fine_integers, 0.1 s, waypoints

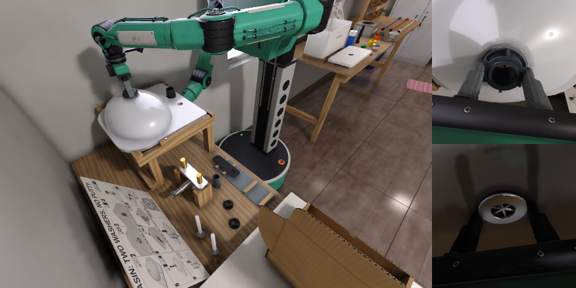R 694 -122 293, 44 6 90, 13 -99 0, 62. L 692 -122 351, 0 0 -100, 18 98 0, 50. Base. Camera 879 667 751, -43 -56 -70, -76 65 -5
69360,-12187,29284,-6826,-433,-29388,6195,69226,-12206,35087,2821,31264,5,4956,0,0,0

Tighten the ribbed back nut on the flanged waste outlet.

69421,-12231,29709,-6805,-424,-29380,4976,69203,-12212,35100,2720,31300,21,6756,-1,2,5
